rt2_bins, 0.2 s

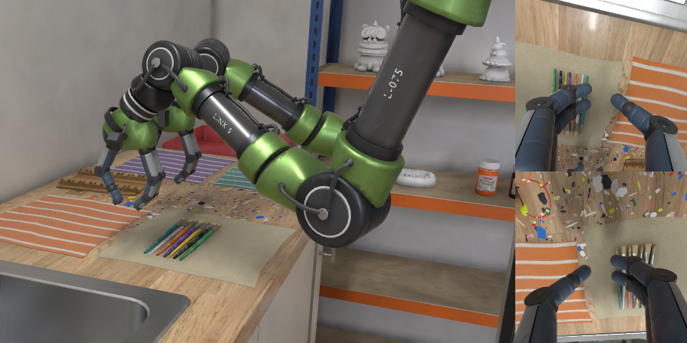R 577 -80 1005, 1 0 -100, -100 -1 -1, 25, tips 0 -22 145, 12 20 146, -12 20 146. L 567 101 1011, 2 -1 -100, 99 10 2, 24, tips 0 21 145, 12 -20 147, -12 -20 147. Base. Camera 86 950 1330, 28 -92 -27, -95 -30 5

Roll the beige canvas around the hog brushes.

0 129 128 127 130 129 129 205 128 128 128 128 128 128 128 128 128 132 124 125 128 131 119 204 128 128 128 128 128 128 128 128 128 128 128 128
